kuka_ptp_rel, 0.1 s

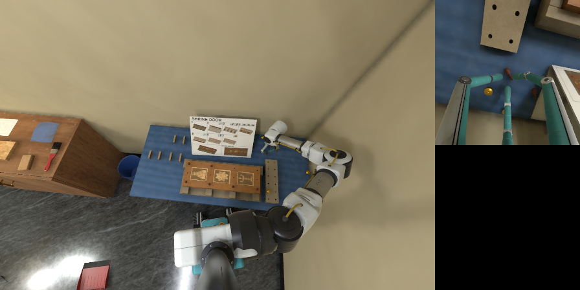R joints 67 60 -103 91 75 -58 -23, 519 -427 37, 0 0 -100, 51 86 0, 27, tips 0 -20 199, 17 10 200, -18 10 199. Torso joints 532. Base. Camera 36 -19 1236, 43 -5 -90, -13 -99 -1

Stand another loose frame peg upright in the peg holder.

PTP_REL {A1 -0.39, A2 0.34, A3 0.43, A4 0.36, A5 -0.27, A6 -0.12, A7 4.54}
GRIP(27.6)
